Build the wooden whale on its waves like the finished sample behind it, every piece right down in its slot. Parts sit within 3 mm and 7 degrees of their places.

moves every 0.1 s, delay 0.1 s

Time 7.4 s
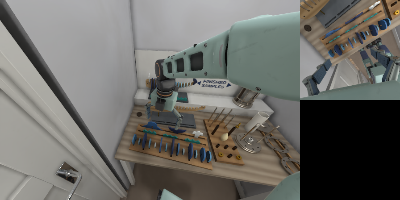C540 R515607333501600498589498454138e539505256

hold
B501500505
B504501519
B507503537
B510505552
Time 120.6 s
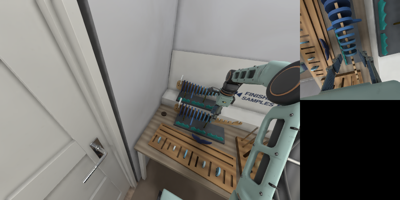C540 R606630368500600501544499590063e577528291

R465494468499502500500
R461506464499502500500
R461514463499502500500
R462519464
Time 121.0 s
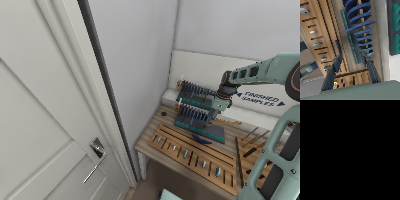C540 R591628354500600501546499589063e569517280

R463522466500502501500
R463523466
R463524466499502501500
R463525466
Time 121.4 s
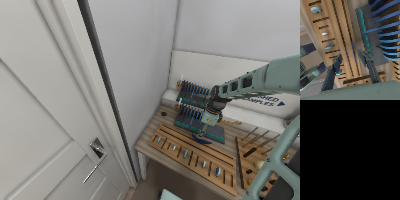C540 R575638339500600501549499587063e562511272

R464526467499502500500
R466526468
R471523473
R480515481499501501500
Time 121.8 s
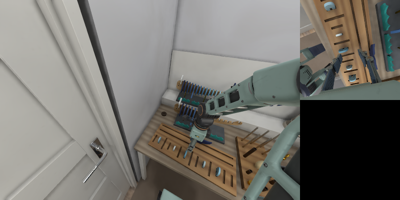C540 R560649325500600500551499586063e556510270

R489509489
R496504496
R499501499500500500500
hold
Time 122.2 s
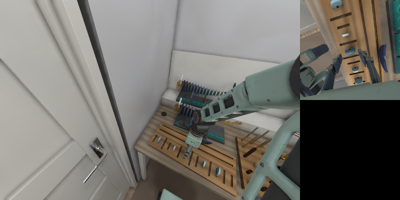C540 R555653321500600500551500586063e555510271

hold
R500505501
R500511501
R500520500
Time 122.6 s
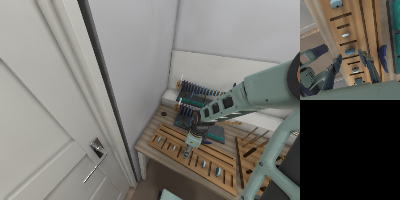C540 R555654321500600500552500586063e555510271

R501526500
R501524500
R500517501500499500478
R500509500
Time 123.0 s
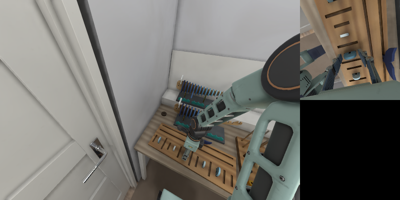C540 R555664321500600500551500586063e557514280

hold
R500501500
R500500500
R500499500
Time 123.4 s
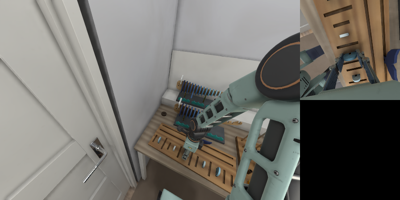C540 R556666321500600500551500586047e557516283

R500497500500500500491
R500491500
R501483501
R509473507
